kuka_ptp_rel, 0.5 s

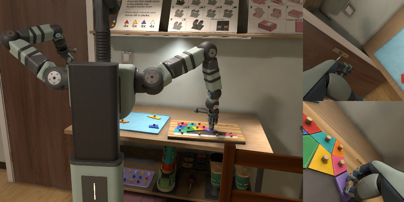R joints 148 52 -45 109 -21 15 -46, 362 -536 817, 1 0 -100, 94 -33 1, 7, tips 12 31 105, 20 50 106, 5 50 105, -9 34 54. L joints 167 58 45 120 72 -12 -34, 440 298 1117, 0 0 -100, -100 0 0, 81, tips 13 10 103, 18 -89 104, 3 -89 105, -11 -90 102. Torso joints 704. Base. Camera -1097 -281 1364, 96 6 -26, 6 -100 2

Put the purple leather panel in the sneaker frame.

R: PTP_REL {A1 -1.05, A2 0.47, A3 1.58, A4 -0.60, A5 0.74, A6 0.29, A7 0.26}
R: GRIP(0.0)
